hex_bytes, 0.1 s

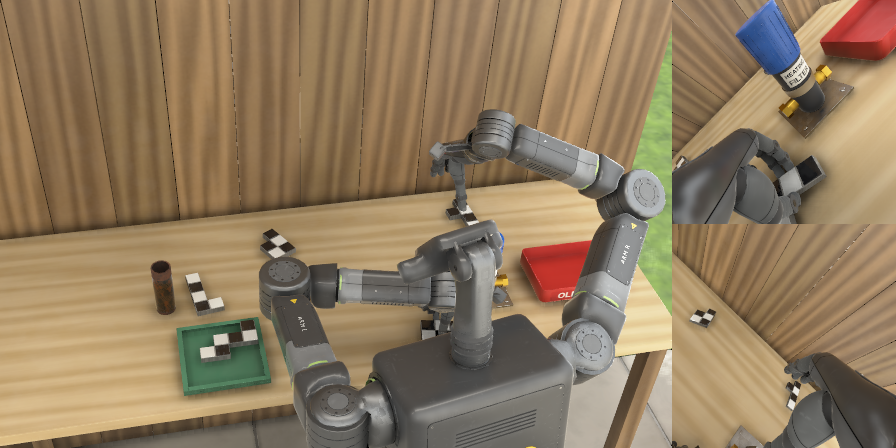R 253 1132 1450, 0 100 0, -36 0 93, 96, tips 15 -12 123, 21 106 124, 4 106 125, -13 107 122, -28 104 102. L 253 1398 1332, 0 100 0, -2 0 -100, 24, tips 15 -26 124, 24 -65 126, 6 -65 125, -10 -40 59, -21 -40 53. Base. Camera 1420, 2 65 76, 100 -2 0

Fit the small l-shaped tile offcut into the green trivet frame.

800800800800800800000800800800800800800800800800800800800800800800804801774800800800E6A800800800800800800800800800800800800800800800800800800
